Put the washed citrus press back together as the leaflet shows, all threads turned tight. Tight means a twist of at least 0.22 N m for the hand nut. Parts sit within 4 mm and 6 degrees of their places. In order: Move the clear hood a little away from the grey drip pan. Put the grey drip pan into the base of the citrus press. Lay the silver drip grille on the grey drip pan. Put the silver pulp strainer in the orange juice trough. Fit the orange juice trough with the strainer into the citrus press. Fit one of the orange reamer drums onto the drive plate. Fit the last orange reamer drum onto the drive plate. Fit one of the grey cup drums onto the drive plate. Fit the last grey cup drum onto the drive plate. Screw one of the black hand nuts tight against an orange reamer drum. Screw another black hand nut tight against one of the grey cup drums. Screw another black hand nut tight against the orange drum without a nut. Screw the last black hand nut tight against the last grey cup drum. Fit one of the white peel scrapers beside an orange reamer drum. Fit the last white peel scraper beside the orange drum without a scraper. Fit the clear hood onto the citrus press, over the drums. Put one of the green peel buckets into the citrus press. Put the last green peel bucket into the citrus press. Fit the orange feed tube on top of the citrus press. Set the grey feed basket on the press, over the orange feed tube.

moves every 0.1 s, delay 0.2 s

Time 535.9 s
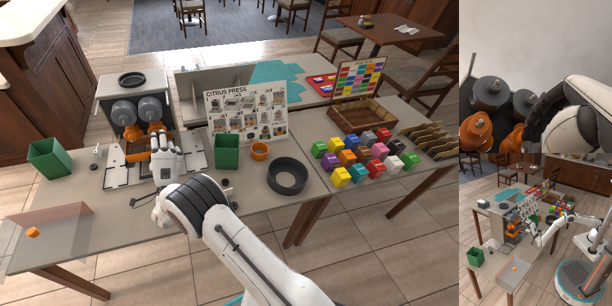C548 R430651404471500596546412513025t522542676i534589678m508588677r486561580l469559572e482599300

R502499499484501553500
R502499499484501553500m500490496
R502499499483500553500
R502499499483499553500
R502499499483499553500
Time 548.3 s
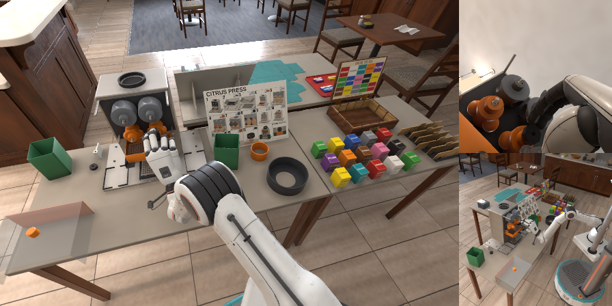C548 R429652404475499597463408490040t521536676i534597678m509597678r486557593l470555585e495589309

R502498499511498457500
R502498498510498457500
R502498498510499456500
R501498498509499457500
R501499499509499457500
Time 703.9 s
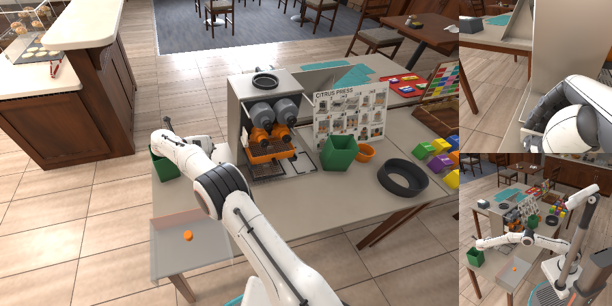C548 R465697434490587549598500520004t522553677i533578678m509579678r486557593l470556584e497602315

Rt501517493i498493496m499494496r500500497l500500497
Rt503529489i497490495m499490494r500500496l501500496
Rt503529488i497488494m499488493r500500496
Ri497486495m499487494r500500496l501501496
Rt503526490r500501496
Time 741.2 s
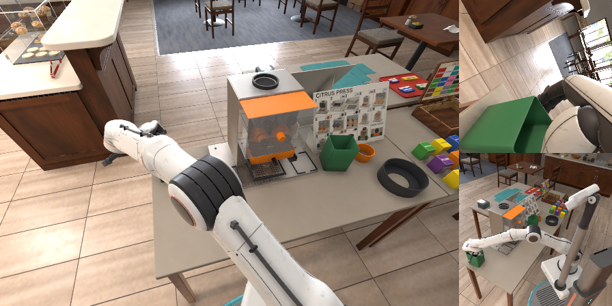C548 R428673407541589518458501591104t522506677i533631679m509631678r486557587l470557578e492579300

R504476500r499501496l500501497
R513471501502502500500
R524476501502503499500r499501497l500501497
R538485501503504498500
R550490501504506498500r500502498l500501498
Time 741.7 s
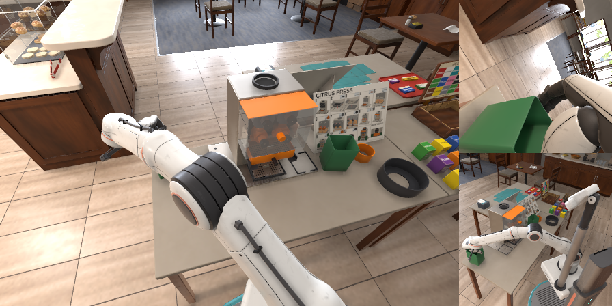C548 R432665408542589519460500591104t522505677i534630678m509631678r486558582l470559574e495573298

R556494497504506498500
R557495494504505497500
R556496489503505497500
R557498485503505498500
R555500482502504498500
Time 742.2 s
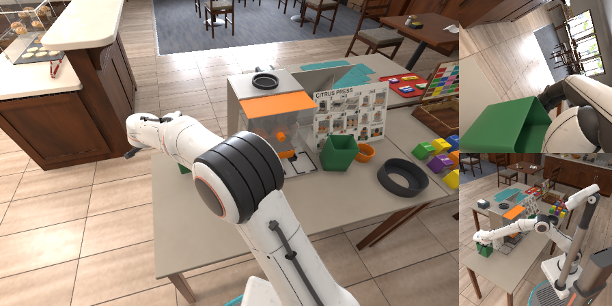C548 R460661407546586522468494594104t522505677i534630678m509631678r486560580l469560572e508557292

R554502478502503498500
R547503477
R541503477500502499500
R532503480
R524503483
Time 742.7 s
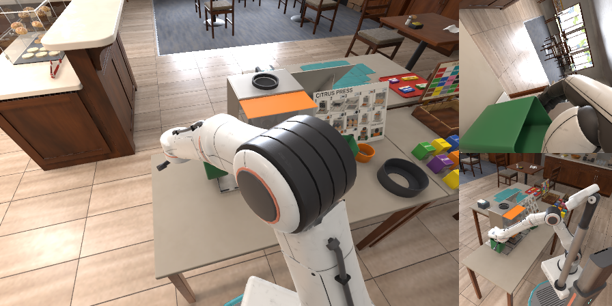C548 R488662397548585523472490595104t522505677i534630678m509631678r486560580l469560572e521545283

R514501490
R506500496
hold
hold
R502503501500501498500
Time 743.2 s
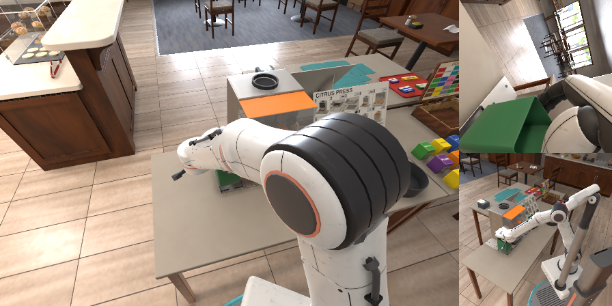C548 R497663391549585522473490596104t522505677i534630678m509631678r486560580l469560572e524543280

R504507503500501497500
R503510502
R502508500
R500505497
R498501496
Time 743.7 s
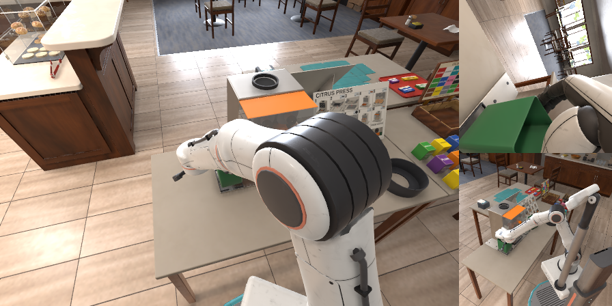C548 R498667392551583521474491596104t522505677i534630678m509631678r486560580l469560572e522545283

R497499495
R497499495
R498500500497500499500
R498501506494500498500
R499501509493501499500
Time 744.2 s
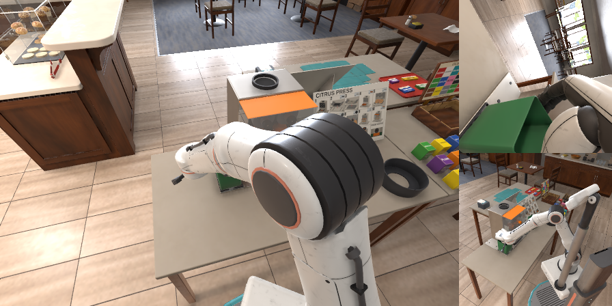C548 R496668391551583521474492596104t522505677i533631678m509631678r486560580l469560572e521545284

R500501508494500501500
R502500505497500502500
R504499502499500504500
R505499501499500505500
R507499501499500504500
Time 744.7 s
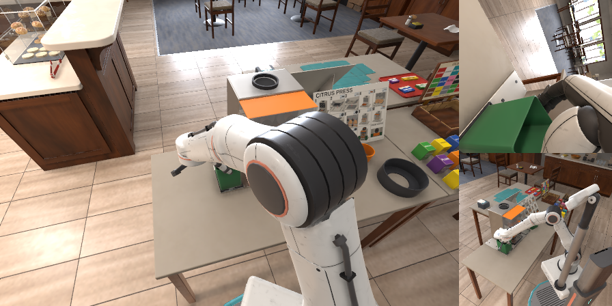C548 R496669394552585513474501597104t522505677i534631678m509631678r486560580l469560572e521547287

R507501501499500504500
R507501501500500504500
R506500500500500503500
R503499499
hold
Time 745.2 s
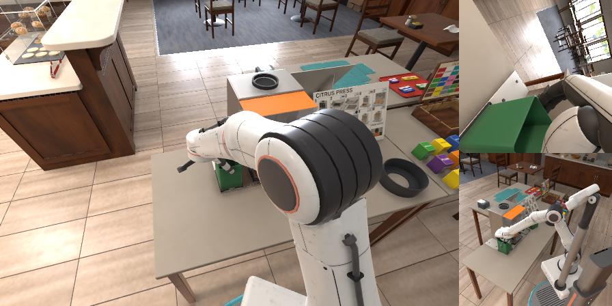C548 R499670395545588511474501597104t522505677i534631678m509631678r486560580l469560572e524546287

R501499499
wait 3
Rt500524500i500488501m499487499r500501499
Rt500508500i500496500m500496500r500501500
Rt500499500i500501500m500501500r500499500
Rt500499500r500499500
Rt500499500i500502500m500502500
Rt500499500i500502500m500502500
Rt500493500i500506500m500506500r500500502l500499502
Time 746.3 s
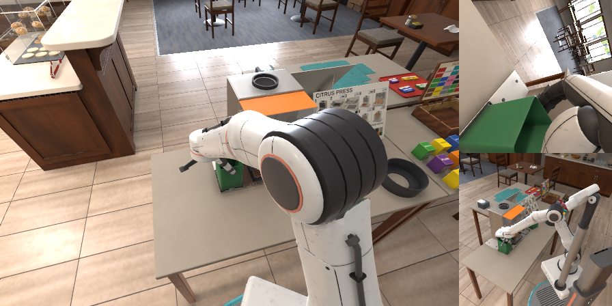C548 R499671395545589511474501597110t522502677i534633678m509633678r486560580l469560572e524546287

R501496499t500489500i500508500m500508500r500499505l501496504
R501484497t499492500i500505500m500505500l500498506
R502472494r500498509l501497505
R504469485l501499507
R507474477r500499506
R507481475l501500505
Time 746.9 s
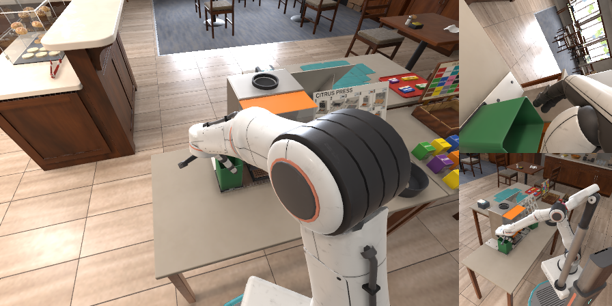C548 R500661392545589512474500597126t521493677i534640678m509640678r486557589l469556579e528542281

R506488480r500500503
R503495488l500500502
hold
hold
hold
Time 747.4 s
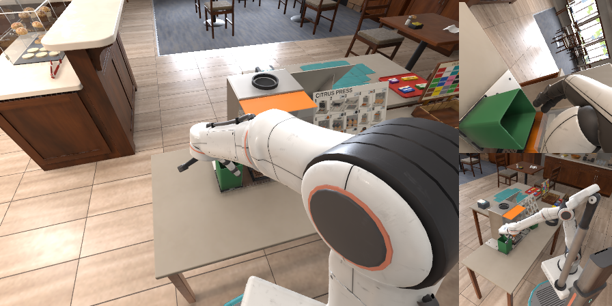C548 R502655384545589512474500596126t521493677i534640678m509640678r486557594l470555585e532538273

R501494487500501501500t500497500i500503500m499503500
R502490474501501502500t500493499i499503501m499508500
R505486466503502502500t500493499
R509486463502504503500i500504499m500505500
R517483462502506505500
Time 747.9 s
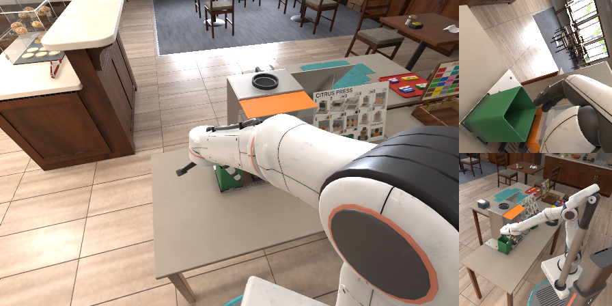C548 R503652376543589513476498597136t521486676i533644679m509647678r486557594l470555585e536535265

R527481462502509507500
R538478466503515510500
R546476474503520513500
R553473486504524514500
R558473496504528515500
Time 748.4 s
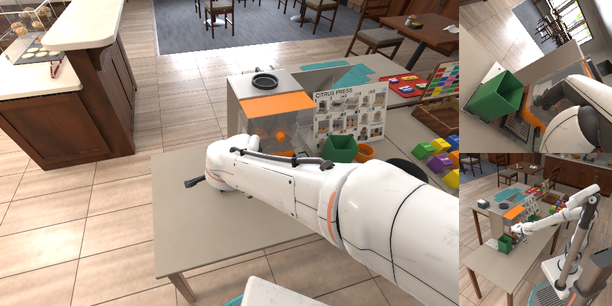C548 R518641358530595512498488599136t521485675i533643679m509648678r486557594l470555585e551532240

R563480502504531515500
R566490506503532513500
R565503508501532511500
R565512509499532510500
R565517512499531508500
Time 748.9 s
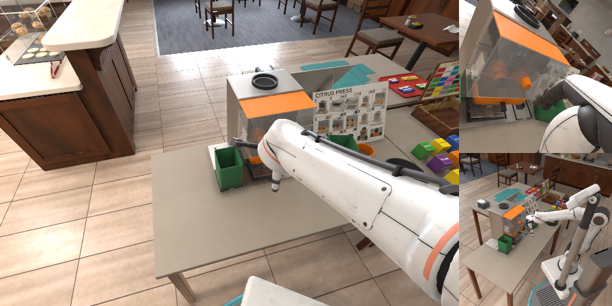C548 R550634359507600507555490583136t521485675i533643679m509648678r486557594l470555585e551533231

R564518517501531507500
R561516523503529506500
R560513529505528504500
R557511535507526502500
R554510539509523501500
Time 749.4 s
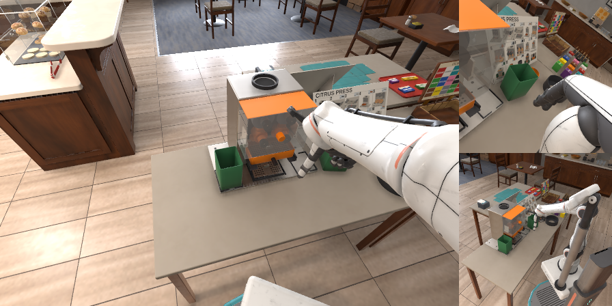C548 R582643370493599509591502542136t521485675i533643679m509648678r486557594l470555585e549532254

R550509542510519500500
R547509545511517499500
R543510547511515498500
R540512548512512498500
R534512544511509498500
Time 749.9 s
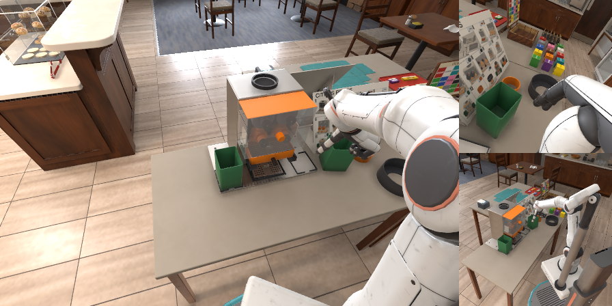C548 R608649394496596527600502509136t521485675i533643679m509648678r486557594l470555585e556539280

R529512539510507499500
R522511533508505499500
R517511526506503498500
R513509521505502498500
R511508517505501499500
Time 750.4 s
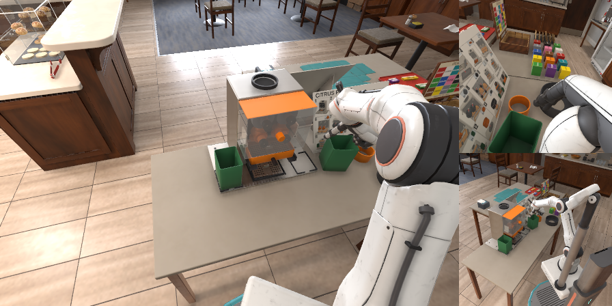C548 R622656416501592540600501497136t521485675i533643679m509648678r486557594l470555585e563550297

R507504510
R503501503
hold
hold
R499512498t500506501i500502499m500498500
